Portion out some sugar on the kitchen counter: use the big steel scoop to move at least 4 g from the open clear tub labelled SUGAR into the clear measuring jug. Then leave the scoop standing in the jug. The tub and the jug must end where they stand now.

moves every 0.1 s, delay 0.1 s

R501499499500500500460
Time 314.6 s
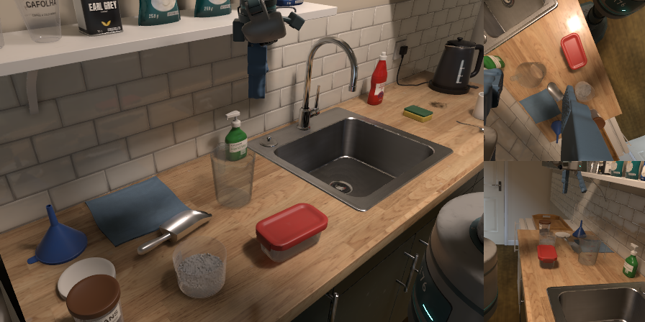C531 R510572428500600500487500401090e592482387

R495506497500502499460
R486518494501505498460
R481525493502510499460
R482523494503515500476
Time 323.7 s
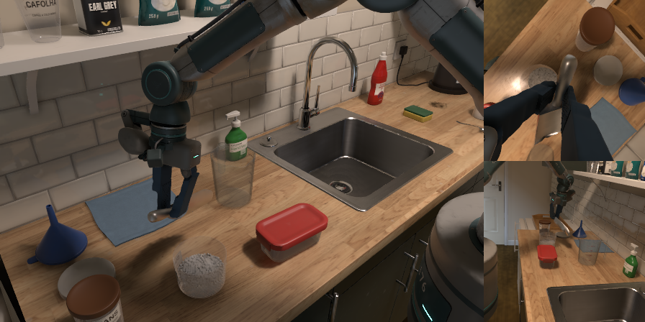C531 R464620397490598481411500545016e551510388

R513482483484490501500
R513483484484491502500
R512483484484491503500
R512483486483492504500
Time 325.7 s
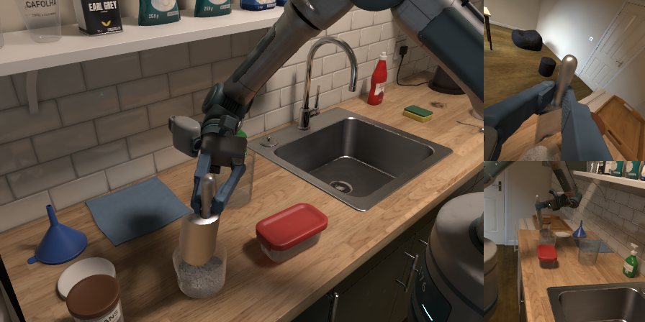C531 R484599374484532407402487512016e555512404

R500525504502503499500
R499533507504507500500
R499533508506509500500
R501531505506506500500
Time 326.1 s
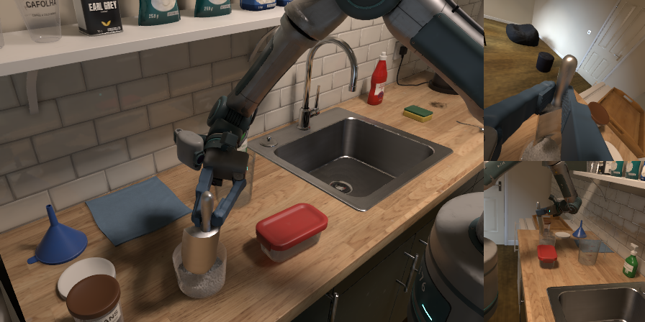C531 R483611377478535409403487519016e553516406

R501528502506502501500
R501522498508501503500
R502516496511500505500
R503510494514500506500
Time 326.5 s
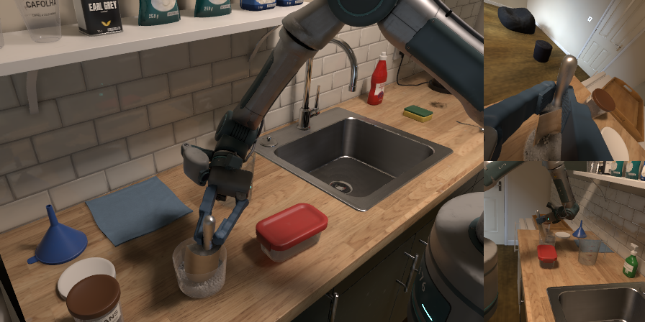C531 R483622378473544414404483521016e552519407

R503507495515500506500
R503506495515500506500
R503506495514500506500
R503506496514500507500
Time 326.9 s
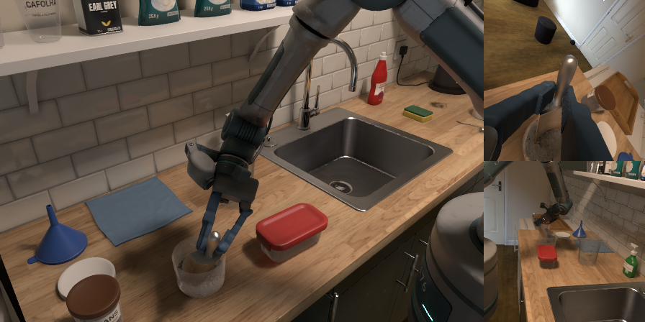C531 R484626375469558425406471516016e555512402

R503506496514500507500
R502506496514500506500
R501507497514500506500
R501507498514500506500
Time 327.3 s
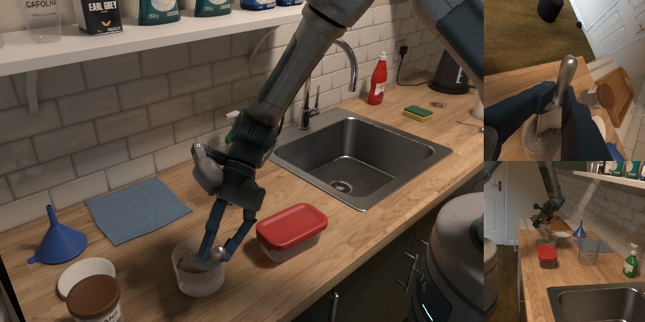C531 R484629374464568437409461510016e558506396

R501506498514500506500
R502506498514500506500
R502505498514500506500
R503505496514500507500
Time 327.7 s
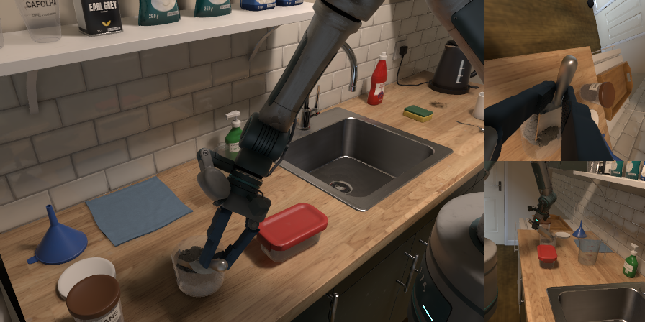C531 R485632373457578454413451499016e560502390

R504504492515500507500
R505502490514500506500
R506499488513500505500
R507494488512500505500
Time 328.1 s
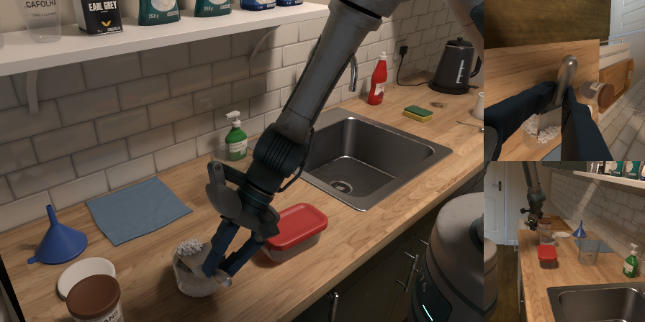C531 R486634370449581472418445488016e563498382

R508489488511500505500
R507486488509500504500
R506487490506500503500
R503492494503500502500
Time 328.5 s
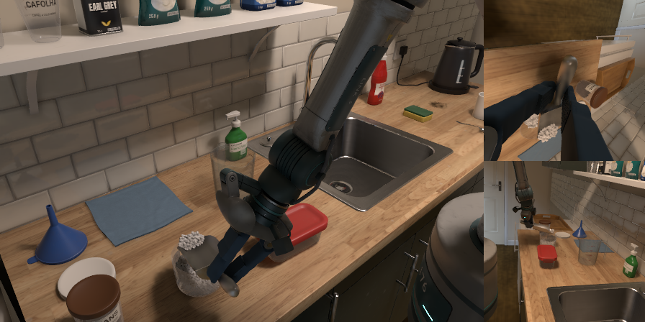C531 R488630365445582484421442479016e568493373

hold
hold
R501498501
hold
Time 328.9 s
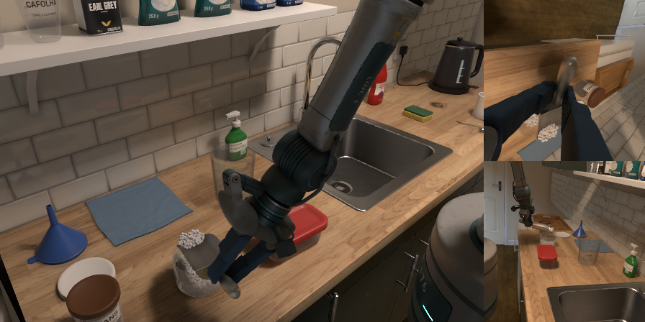C531 R488629364444581485422442478016e569492372

hold
R503490506
R505482512
R508476520501501500500
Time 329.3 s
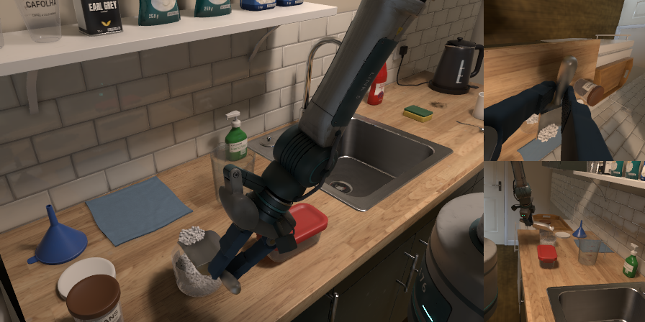C531 R489627366444581485422442478016e571491372

R509475526501502500500
R511476535500504500500
R514478541500505500500
R515482545501505501500
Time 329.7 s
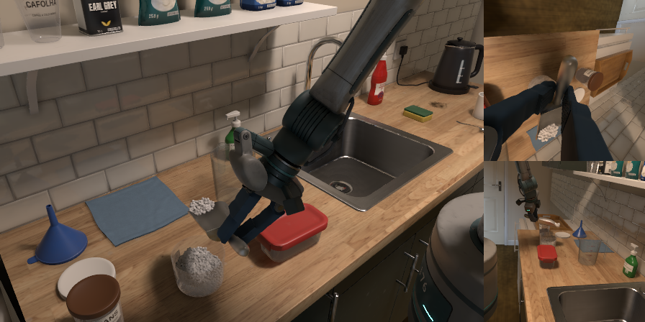C531 R494617378443581487421442481016e581486376

R515486547501505501500
R515490548501505500500
R514493549502505500500
R513496549502505501500
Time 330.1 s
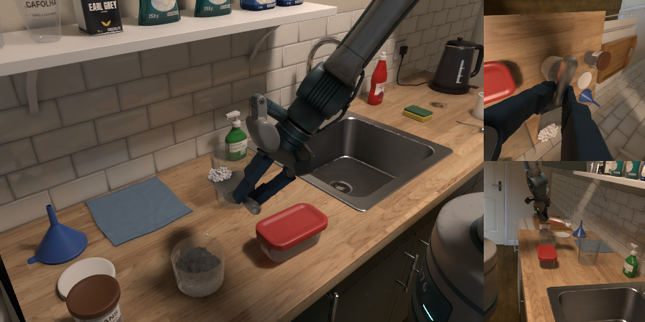C531 R500611399442581492420441487016e590483383

R511497549502505502500
R509498547502504502500
R506499544502504501500
R503499538502503501500
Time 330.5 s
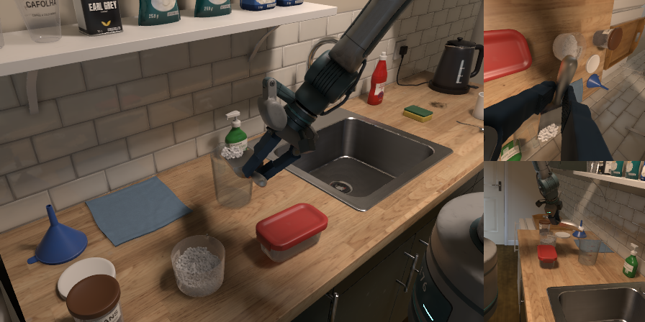C531 R505611420440580497421440490016e592483390

R500499530502502501500
R500499517
hold
hold
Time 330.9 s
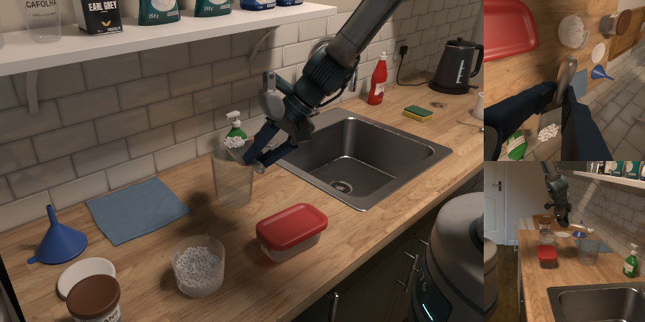C531 R506611431439579499421439492016e591485396

hold
hold
hold
hold
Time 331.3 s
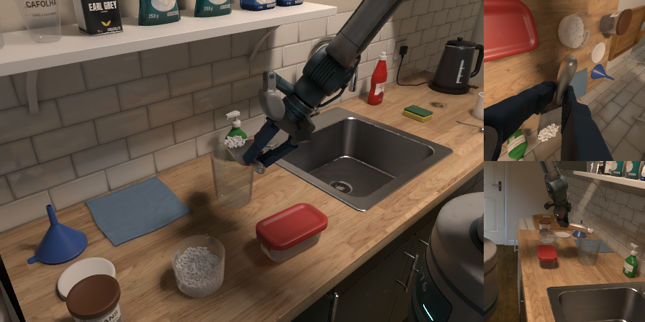C531 R506611431439579499421439492016e591485396

hold
hold
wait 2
R499500500496501500500
R498500501492503501500
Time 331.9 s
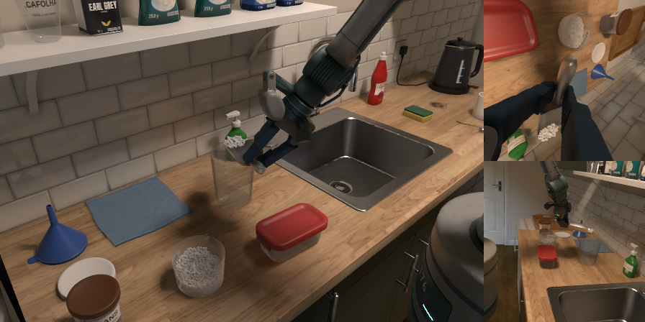C531 R506611431439579500421439492016e591485396

R497498504488504504500
R497493505486505507500
R496490506485506509500
R496490506486506509500
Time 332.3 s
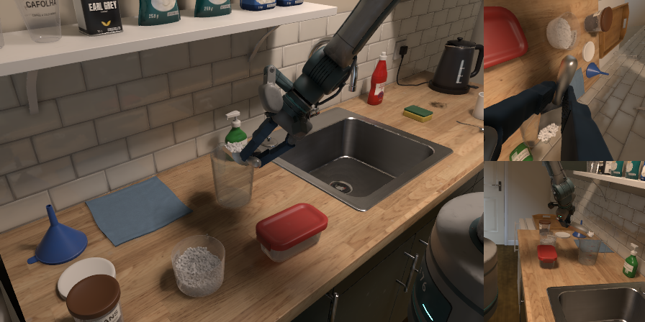C531 R504610433433573489426434509016e590487401

R496490508486507507500
R495489509485507506500
R496489509484507506500
R496489510484507505500
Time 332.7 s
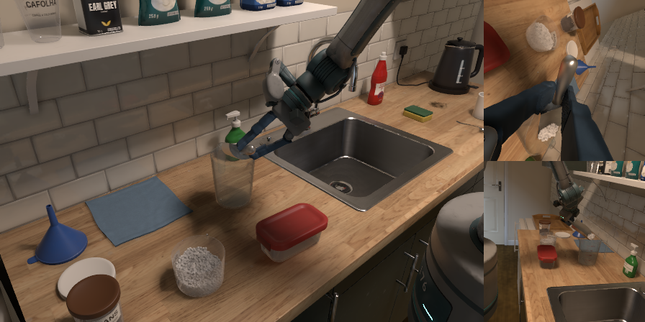C531 R501606437424562481435431532016e590489407

R497489511484506504500
R497490512483506504500
R498491512483505503500
R499491513483505503500
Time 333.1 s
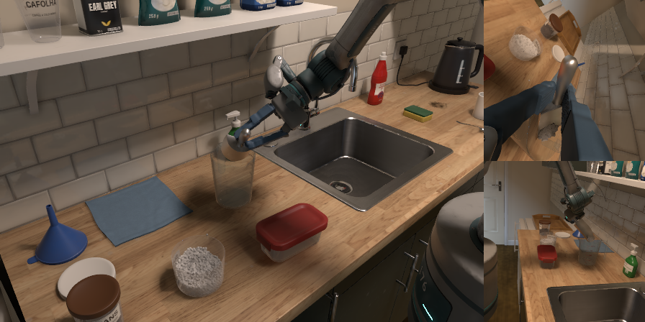C531 R500603443418551474444439555016e589493414

R500493514483504503500
R500494515483504503500
R500495516483503502500
R500496516482503502500
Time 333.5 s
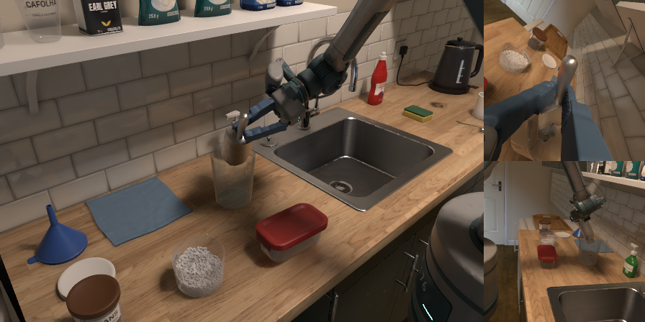C531 R499600449415540466450453573016e588498422

R500498517482504502500
R500499517483504503500
R501501518483503503500
R501502518482503503500
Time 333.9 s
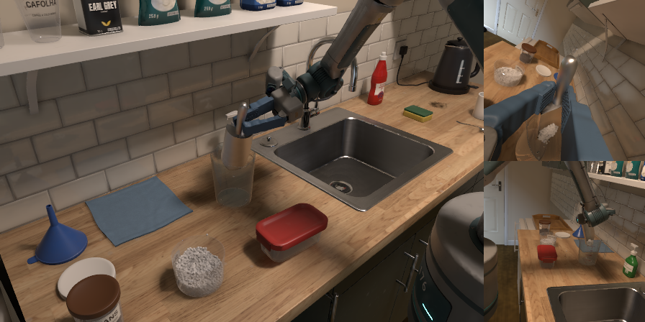C531 R499600457412527461455473585016e587506432

R501504518482504502500
R501505517483504502500
R501507516483505502500
R501509516483506502500
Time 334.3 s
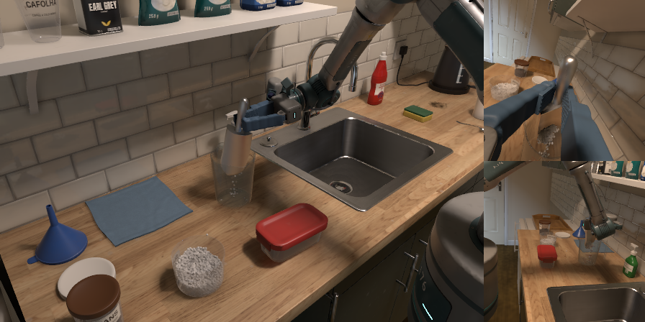C531 R499603466409513461460496591016e586516441

R503510512485509503500
R504511508487512503500
R506511505490514504500
R507512503493515504500
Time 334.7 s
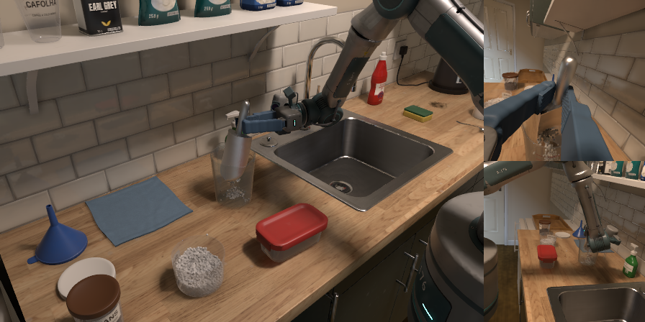C531 R500607471405502470471513595016e585524446

R506512502496514502500
R504511500497511501500
R501509498499506500500
R498507496501502498500
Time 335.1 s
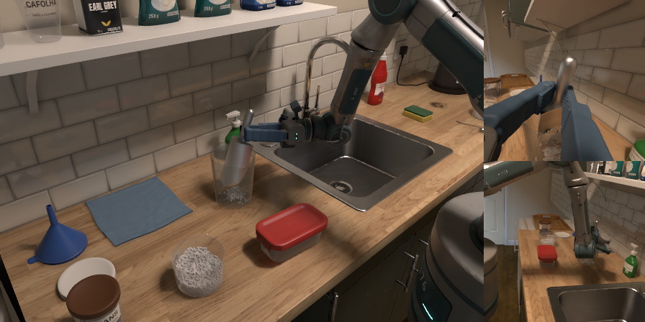C531 R503614472400497491491520598016e584527447

R495503494503500493500
R491501491506500489500
R488501489508500486500
R485503489508500485500
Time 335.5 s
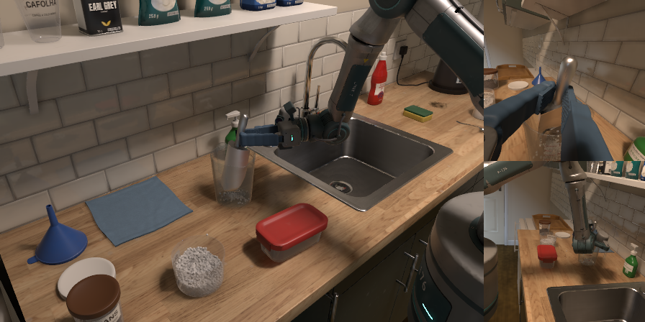C531 R499616470401509492494515599016e582523444

R484504490508500484500
R484504490508500484500
R486505490508500486500
R488506491506501489500
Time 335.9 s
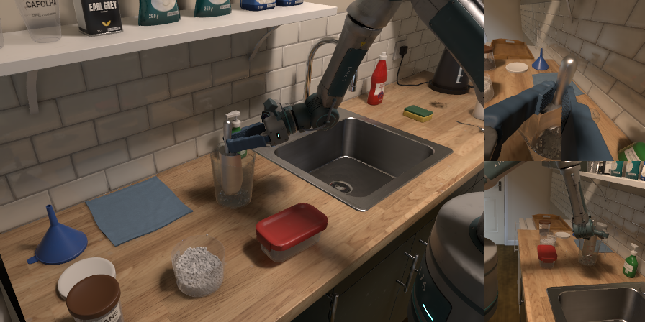C531 R491618466406533495496505600016e579514435

R493507494504501493500
R497507497502500497500
R500505499
hold
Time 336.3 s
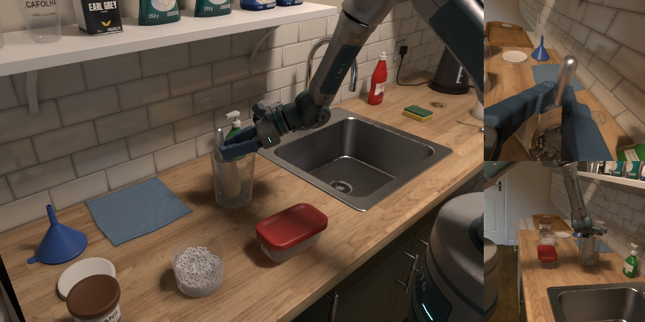C531 R488622464409542497497500600016e577512430

R502498498500500500500
hold
hold
R500498499
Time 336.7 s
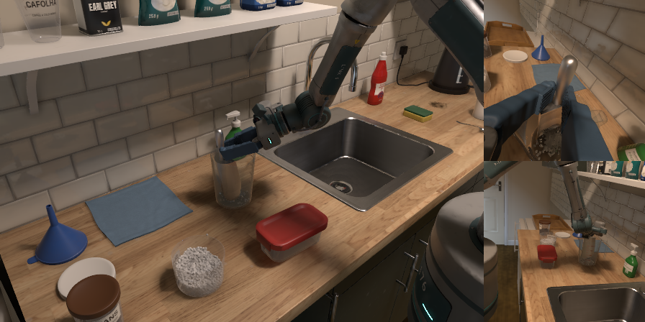C531 R489623464409542497497500600016e576512430

hold
R500498498
hold
hold
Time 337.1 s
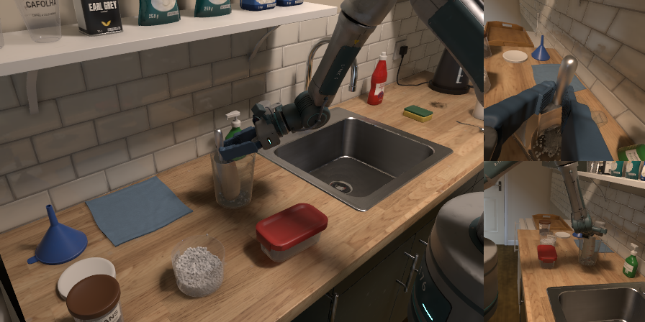C531 R488622464409542497496500600016e576512430

R501498499
hold
hold
hold
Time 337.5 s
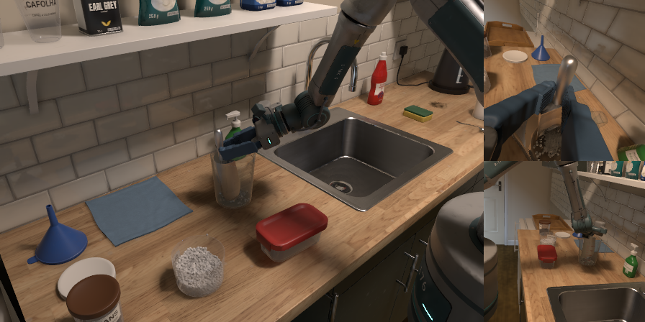C531 R488622464409542497496500600016e576512430

hold
hold
R501498499500500500511
hold
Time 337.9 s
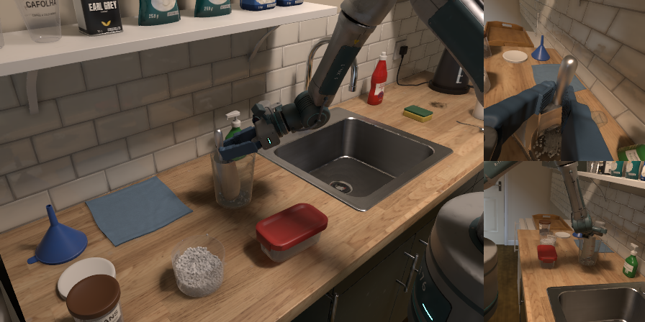C531 R488622464409542497496500600016e576512430

hold
hold
R504497499
R511493501
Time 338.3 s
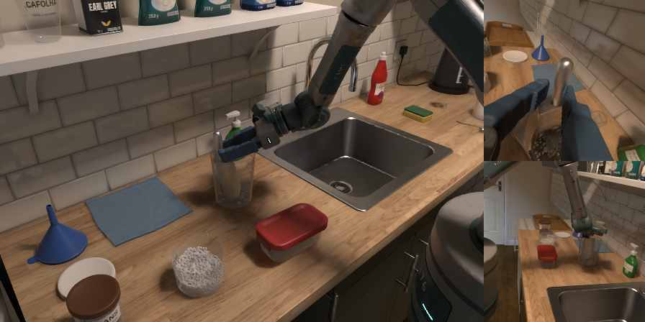C531 R488622464409542497496500600027e576512430

R519488502
R524484502
R527480501
R530475501
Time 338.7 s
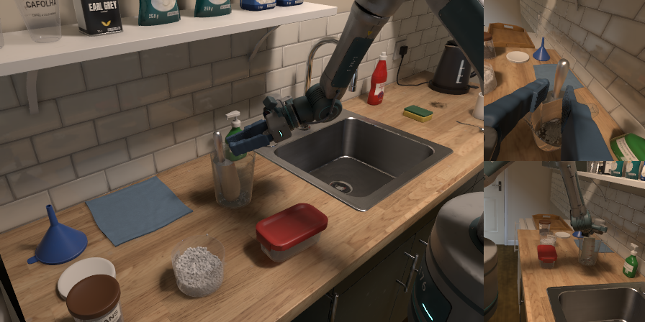C531 R496617465409542497497500600027e581508430

R531473500
R528473498
R520479498
R509489498
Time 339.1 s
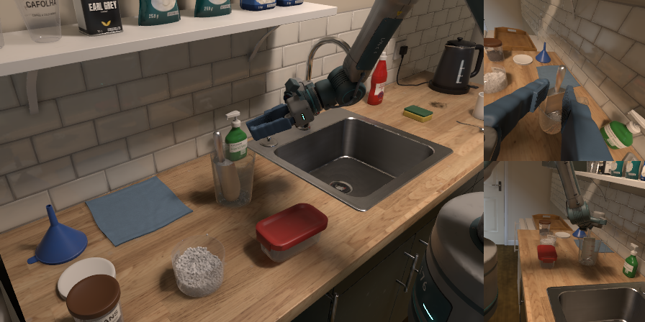C531 R509606465409542497497500600027e592499425

hold
hold
hold
hold
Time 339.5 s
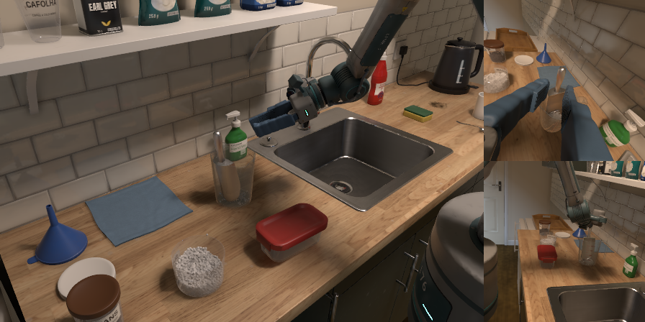C531 R510605465409542497497500600027e594497424

hold
R502498498
R503498498
hold
hold
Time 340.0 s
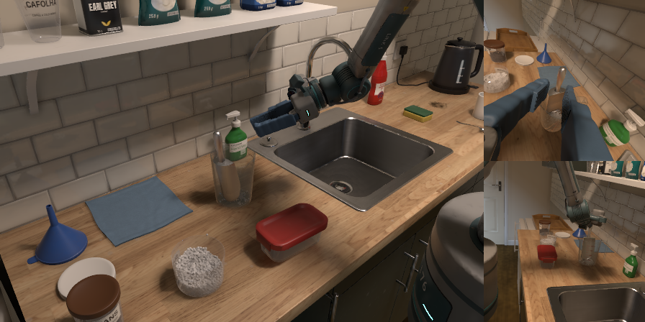C531 R510605465409542497497500600027e594497424

hold
hold
hold
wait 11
R501499499
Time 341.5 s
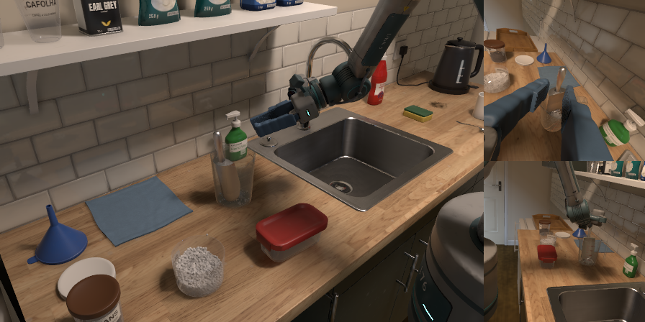C531 R510605465409542497496500600027e594497424

hold
hold
hold
hold
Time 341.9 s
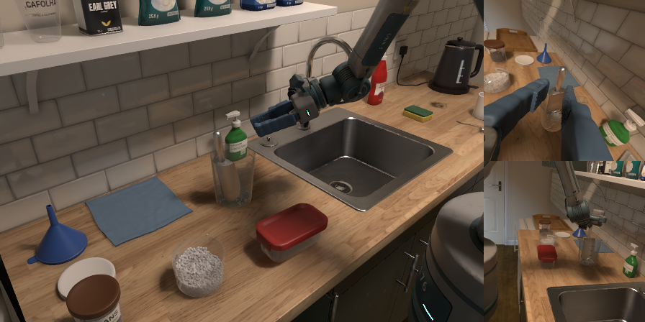C531 R510605465409542497496500600027e594497424

done
